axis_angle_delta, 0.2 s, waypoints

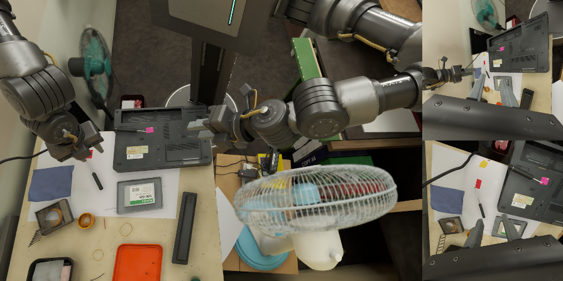R 574 -174 886, -1 0 -100, -79 61 1, 40. L 453 100 1012, 0 -71 -71, 0 71 -71, 32. Base. Camera 681 157 1529, -38 -3 -92, -32 94 10

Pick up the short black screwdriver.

right position: 4.6 -0.1 -3.4; rotation: 0.01 -1.00 -0.01 0.7
left position: -0.1 0.0 0.0; rotation: -0.41 -0.90 -0.16 0.1
base: 0.0 0.0 0.0
